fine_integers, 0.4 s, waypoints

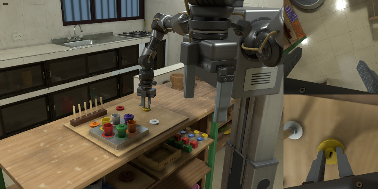R 176 -616 36, 0 0 -100, -78 63 0, 22. L 381 423 490, 0 0 -100, 0 100 0, 110. Base. Camera 618 836 677, -26 -90 -35, -96 27 0
17559,-61627,3570,13482,-28340,-4,2247,38100,42330,48998,-1,-31408,4,11000,0,0,0

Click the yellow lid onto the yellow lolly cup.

20033,-59676,7099,13490,-28396,69,1262,38096,42333,49005,-2,-31410,0,11000,-5,-1,8
